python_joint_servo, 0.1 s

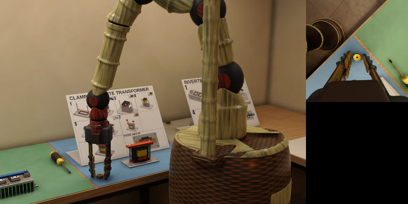R joints -23 15 46 101 0 17 -97, 442 173 825, 1 0 -100, 87 50 1, 39. Torso joints 266. Base. Camera -587 1155 1420, 60 -76 -23, -78 -62 0
arm.servo_j([-0.398, 0.257, 0.808, 1.763, -0.003, 0.303, -1.694])
arm.gripper.move(0.039)
torso.move(0.266)
base.move(0.000, 0.000, 0.000)

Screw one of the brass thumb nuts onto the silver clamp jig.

arm.servo_j([-0.399, 0.259, 0.811, 1.762, -0.005, 0.296, -1.693])
arm.gripper.move(0.019)
